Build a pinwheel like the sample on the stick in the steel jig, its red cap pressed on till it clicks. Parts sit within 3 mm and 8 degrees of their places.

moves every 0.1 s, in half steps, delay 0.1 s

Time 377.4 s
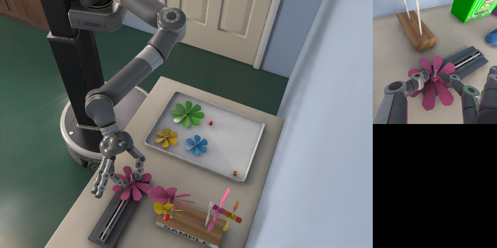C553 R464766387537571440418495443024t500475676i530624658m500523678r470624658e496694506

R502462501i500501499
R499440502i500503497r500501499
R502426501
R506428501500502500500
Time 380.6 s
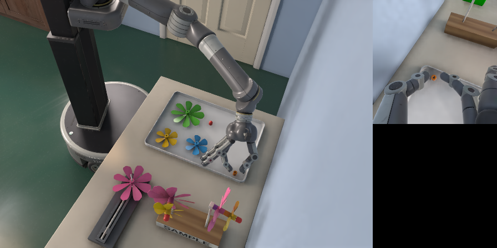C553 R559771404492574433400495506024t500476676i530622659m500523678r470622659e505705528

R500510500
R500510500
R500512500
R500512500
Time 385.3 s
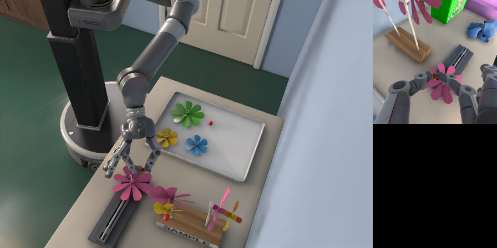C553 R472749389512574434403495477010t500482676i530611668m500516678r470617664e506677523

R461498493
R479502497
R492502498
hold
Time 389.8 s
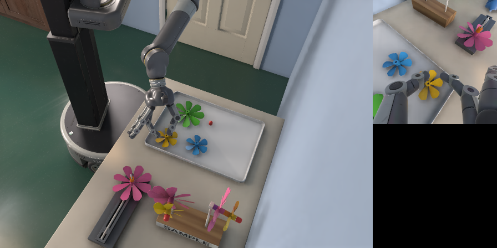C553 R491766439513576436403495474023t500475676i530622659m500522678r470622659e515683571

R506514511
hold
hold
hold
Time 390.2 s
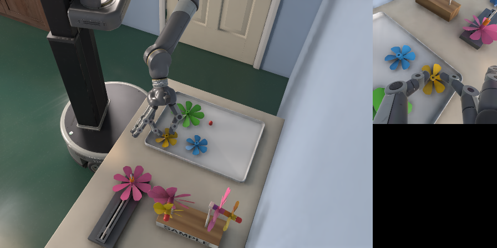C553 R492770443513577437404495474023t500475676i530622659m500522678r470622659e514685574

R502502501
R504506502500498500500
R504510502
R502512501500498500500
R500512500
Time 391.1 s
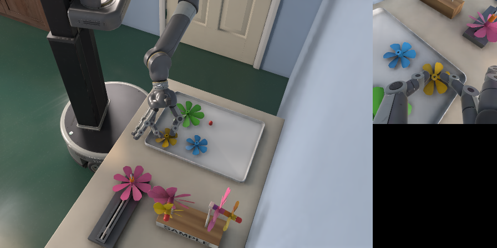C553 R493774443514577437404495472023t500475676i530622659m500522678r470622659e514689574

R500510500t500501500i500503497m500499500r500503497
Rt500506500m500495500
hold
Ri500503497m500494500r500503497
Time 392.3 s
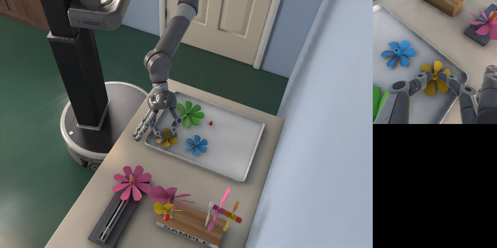C553 R493776443514577437404495472011t500481676i530619662m500516678r470619662e514690574

R496474494500502500500i500499501r500494504
R493462486500504500500i500495504r500494505
R487452467500508500500
R475446449500512500500i500498501m500496499r500497502
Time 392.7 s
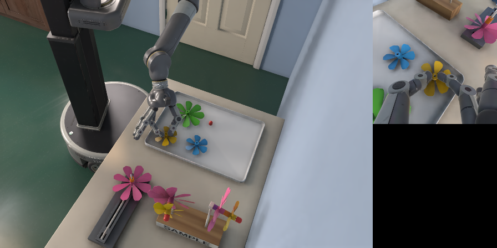C553 R492771442514576437404495473011t500481676i530617664m500516678r470614666e515686573

R467446434500514500500r500500499
R464448426500518500500i500500499r500501499
R460452420500520500500i500497502r500499500e495460425
R459456417500520500500e490466422
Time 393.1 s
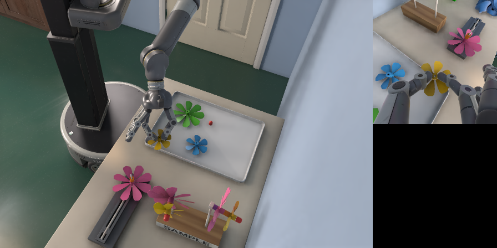C553 R485759428507577436401495484011t500481676i530614665m500516678r470612667e515675560

R458462414500520500500e487474423
R458466414500520500500
R457468413499520502500
R457476413499518502500
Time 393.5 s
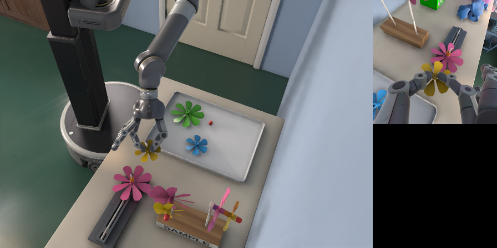C553 R476750409497577436400495499011t500481676i530611668m500516678r470609668e512668542

R462484420498514499500
R467492434498512499500
R476500451e485520457
R487506472
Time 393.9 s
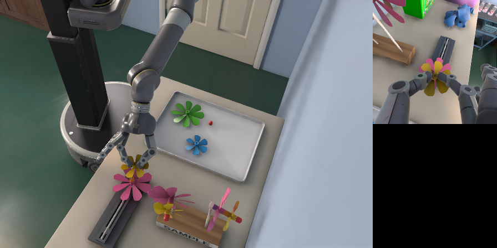C553 R467747392489577437401495511011t500481676i530611668m500516678r470609668e507668525

R493506488498502499500
hold
hold
R500500500
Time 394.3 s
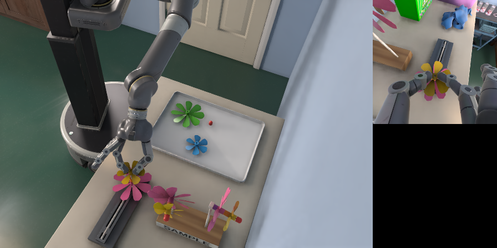C553 R465748388488576437401495513011t500481676i530611668m500516678r470609668e505671522

R498502499
R496506498
R498508499
R500510500
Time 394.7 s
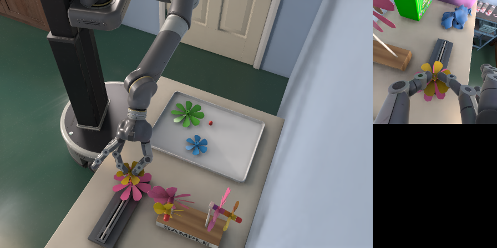C553 R465749387488576437401495513011t500481676i530611668m500516678r470609668e505671521

R500510500
R500510500
R500516500
R500524500
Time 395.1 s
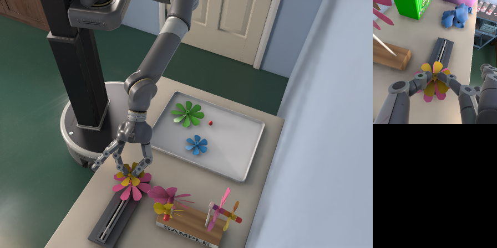C553 R465751387488576437401496513011t500481676i530611668m500516678r470609668e505672521

R500524500
R500520500
R500512500
R500508500m500497499r500501500
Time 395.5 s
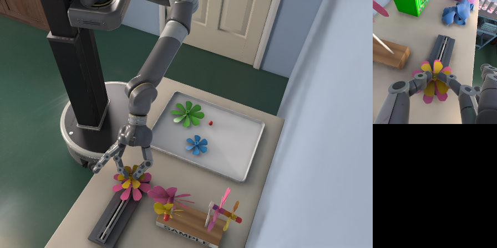C553 R465756387488576437401495513011t500481676i530611668m500516678r470609668e505675520

Rt500501500m500499500r500501500
R500504500t500499500m500501500r500499500
Rt500498500m500502500r500499500
Rt500496500m500504500
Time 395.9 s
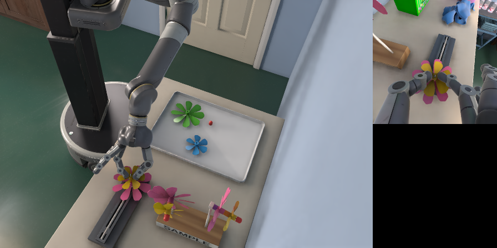C553 R465757387488576437401495513013t500481676i530611668m500517678r470609668e505675520

Rt500495500m500505500
Rt500495500i500507495m500506500r500507495
Rt500497500i500510493m500504500r500511493
Ri500511492m500501500r500512492
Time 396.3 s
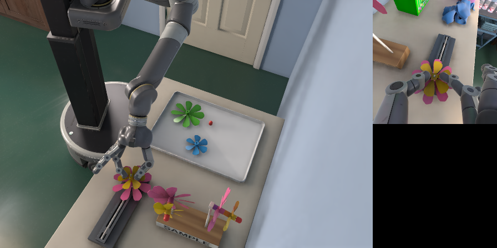C553 R465757387488576437401495513023t500476676i530614666m500522678r470612666e505676520

R500496500i500507494r500508494
R500486500i500504496r500504496
R502474501i500503497
R503456504500498500500i500503497r500503497
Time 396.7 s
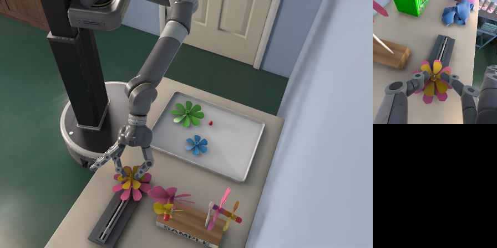C553 R465755387488576437401495513024t500475676i530620661m500523678r470620661e505675520

R509446509502494501500r500503497e503468512
R525454527502490501500r500503497
R542472546500486500500i500503497
R559490563500482500500r500506494
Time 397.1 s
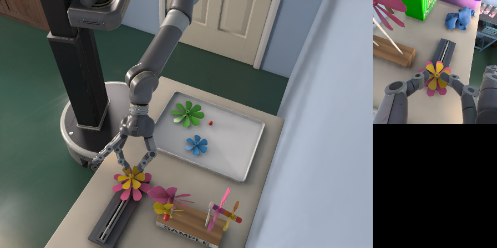C553 R469745392492577436400495507024t500475676i530619662m500522678r470618663e506668524

R566502571502478501500i500503497r500507494
R568512572502476501500i500506495e518488566
R568518572503474499500r500503497e516496565
R569522570503472499500i500508493r500504497
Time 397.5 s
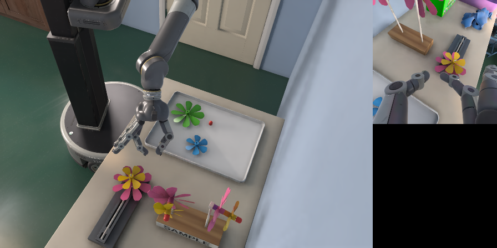C553 R484746407503577436401495490024t500475676i530620661m500522678r470622659e511663539

R567524569503472499500i500503497r500503497
R565526568502472501500
R566526571502472501500
R566528571503472499500
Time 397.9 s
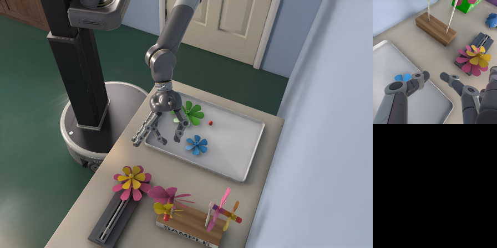C553 R499751422516578439405495469024t500475676i530624657m500522678r470622659e513664552

R565528568503472499500r500504496e505514551
R565530568504472502500e504518553
R567532569502472501500
R565532568502472501500
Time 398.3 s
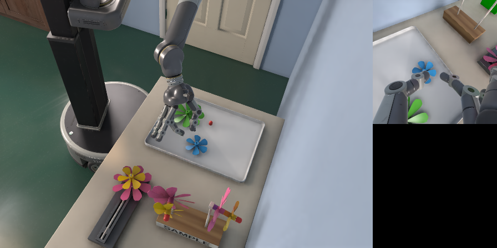C553 R514758438527579445414495449024t500475676i530624657m500522678r470622659e514667565

R566532566503474499500
R566532566503476499500
R563532565502478501500
R553530556502482501500
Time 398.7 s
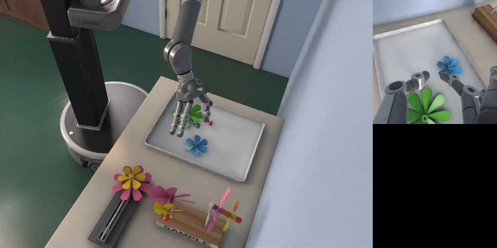C553 R529765453537579452425495434024t500475676i530624657m500522678r470622659e514670575

R541526544500488500500
R528520526500494500500
R517514517
hold
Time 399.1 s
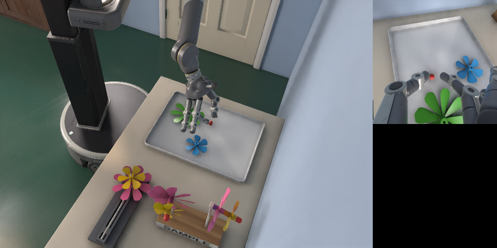C553 R537770462540580455431495428024t500475676i530624657m500522678r470622659e513674582

hold
hold
R500502500
R503506499500502500500
R504508500500506500500
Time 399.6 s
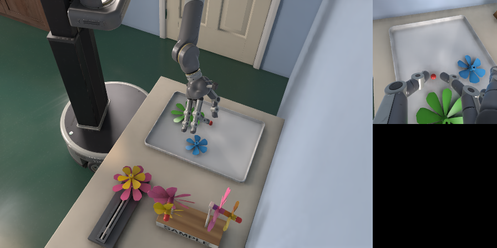C553 R537771462540580455431495428024t500475676i530624657m500522678r470622659e513674583

R503510499
R501510498
R501510498
R500510500
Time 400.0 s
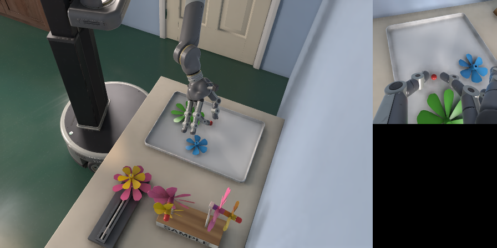C553 R538773462539580454429495430024t500475676i530624657m500522678r470622659e513675583

R499512502
R500512500
R500512500
R500512500
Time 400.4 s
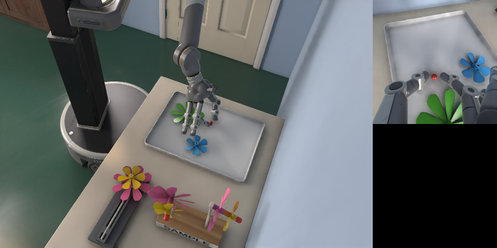C553 R538775462539580454429495430024t500475676i530624657m500522678r470622659e513677582

R500510500t500504500m500497500r500503498
R500500500t500505500m500495500
Rm500495500
Rt500505500m500495500
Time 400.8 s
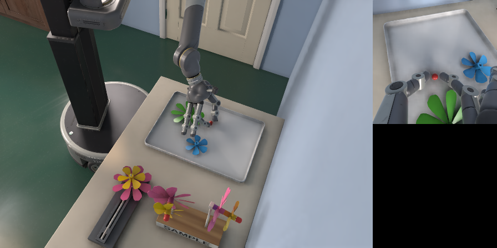C553 R538776462540580454429495430019t500477676i530624657m500520678r470623658e513678582

Rt500505500m500495500
Rt500505500m500495500
Rt500501499m500498499
Rt500502499i500496503m500495498r500496503
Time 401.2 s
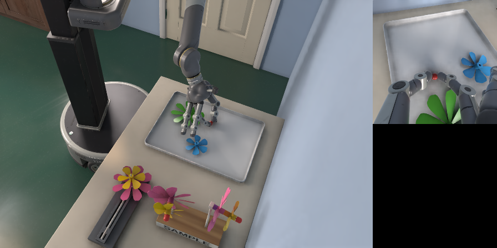C553 R538776462539580454429495430011t500481676i530624657m500516679r470624657e513678582

Ri500493506r500493506
Rt500504499i500492506m500494498r500493506
Ri500493505r500494505
Ri500493505r500493505
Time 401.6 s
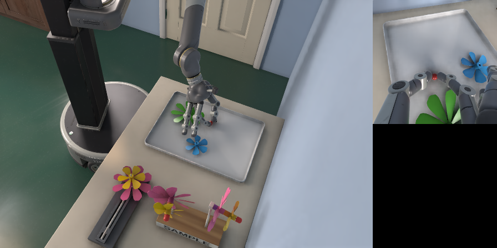C553 R538776462539580454429495430010t500481676i530619662m500515678r470619662e513678582

hold
Ri500496503r500495503
hold
R498492499
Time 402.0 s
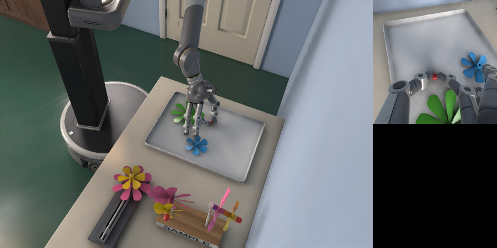C553 R538776462539580454429495430010t500482676i530612667m500515678r470612667e513678582

R498482499500502500500
R494464493500504500500
R483452483500504500500
R464448463500508500500
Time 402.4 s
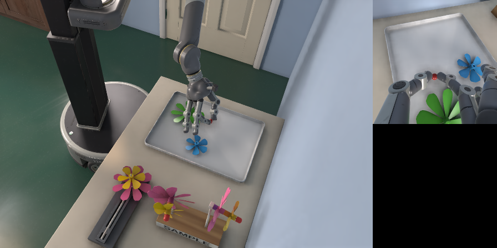C553 R537771461539580453427495431010t500482676i530611667m500515678r470611667e513674582

R446450446500512500500
R436458435502512501500
R432464428500514500500
R428470427500516500500
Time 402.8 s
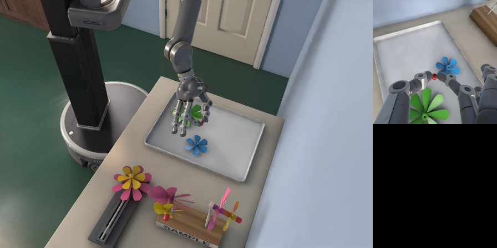C553 R524761449534580451422495438010t500482676i530611667m500515678r470611667e513666574

R426472426500516500500e501492436
R426476426500516500500
R427480424500518500500
R425480423500518500500
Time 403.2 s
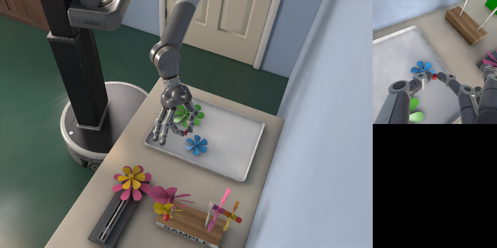C553 R508755432528580447415495448010t500482676i530611667m500515678r470611667e514664559

R427482424500516500500
R426482426500516500500
R426484426499518502500e485506429
R425486425497518501500e482508430
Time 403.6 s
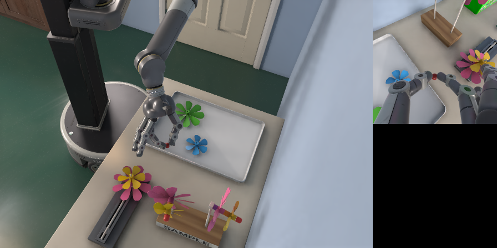C553 R492751415521580444409496459010t500482676i530611667m500515678r470611667e511662542

R425486423498516499500e477508425
R425488423500514500500e472506423
R426490426500514500500e470510427
R435492436497512501500
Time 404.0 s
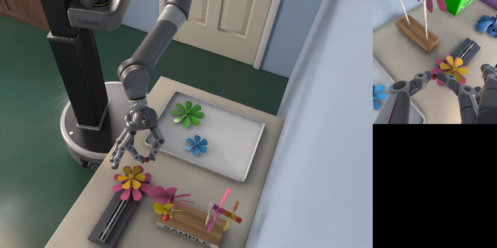C553 R475749398514580442405495470010t500482676i530611667m500515678r470611667e506663526

R448496447497508501500
R464500463
R479504479500502500500
R491502491
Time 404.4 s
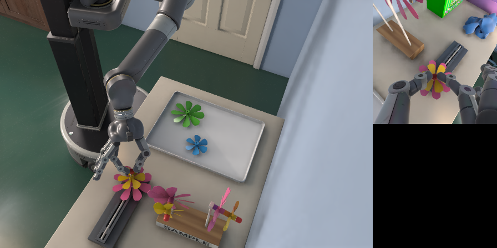C553 R465748388511580441403495475010t500482676i530611667m500515678r470611667e500665514

hold
hold
hold
R499504502
R499506502
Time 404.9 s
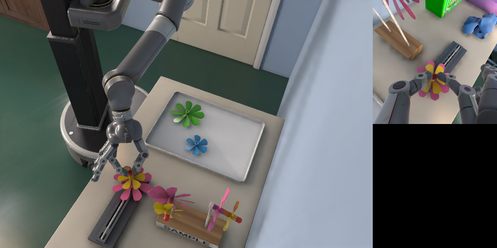C553 R464748387511580441403495475010t500482676i530611667m500515678r470611667e499665512

R502508501
R502508501
R500510500
R500510500
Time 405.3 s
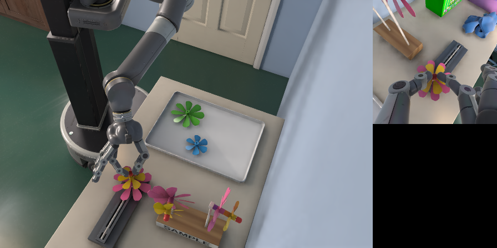C553 R464750387511580441403495475010t500482676i530611667m500515678r470611667e500666512

R500508500
R499506502
hold
hold
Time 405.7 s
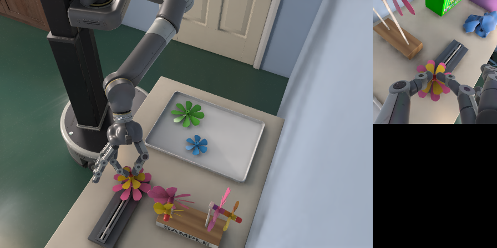C553 R464751387511580441403495476007t500483676i530611667m500513677r470611667e500667512

hold
R500506500t500506498m500492497
Rt500510496i500497502m500485494r500497502
R500508500t500514494i500492505m500480491r500494504
R500510500i500492505r500493504
R500512500i500492505r500492505
R499514502i500492504r500492504
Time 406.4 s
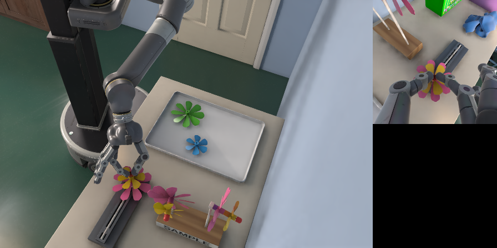C553 R464751387511580440403495476004t500485675i530605671m500512677r470606670e500667512

R499514502r500493504
R500516500i500495502r500494503
hold
Rt500512495i500497501r500497501
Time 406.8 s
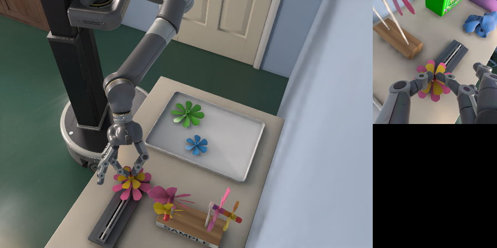C553 R464752387511579440403495476004t500485675i530597675m500512677r470598675e500668512

hold
R499516502
Rt500509497m500485494
R499508502t500503499i500501500m500495498
R499500502t500499500m500501500
Rt500498500m500502500
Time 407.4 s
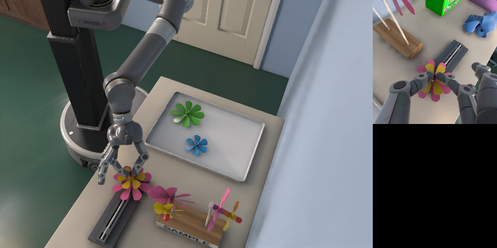C553 R464752387511580440403495476005t500484675i530595676m500513677r470594676e500667512

R500500500t500497500m500503500
R500492500t500496500m500504500
R499482502t500486500i500514492m500514500r500514493e501494503
R497464505t500483501i500519489m500517501r500517491e501480507
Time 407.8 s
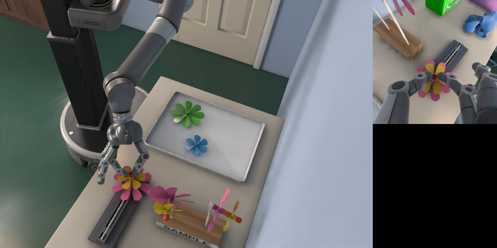C553 R464750387511580441403495475013t500481675i530596676m500517677r470595676e499667512

R497448512i500520488r500521488e502468514
R495436524i500516489r500518488e504456524
R490436535i500511492r500513490e505450531
R492444536i500507494e505456531
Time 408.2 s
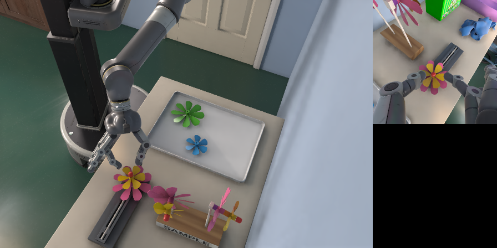C553 R463739391511580440403495476043t500466676i530619662m500532678r470619662e500660516

R492460532r500504496
R493476523i500502498
R495486515
hold
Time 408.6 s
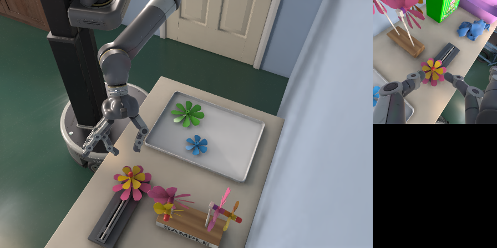C553 R461731397511580441403495476044t500465676i530624658m500532678r470624657e501652522

R501498503
hold
hold
hold
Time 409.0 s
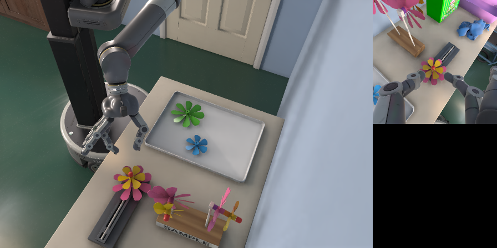C553 R461730398511580441403495476044t500465676i530624657m500532678r470624657e501651522

hold
hold
hold
hold
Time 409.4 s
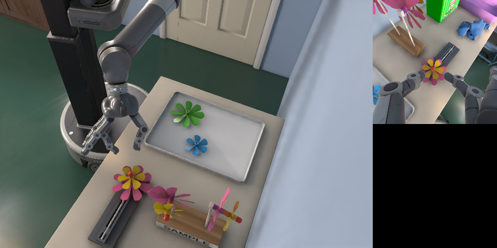C553 R461730398511580441403495476044t500465676i530624657m500532678r470624657e501651522

done
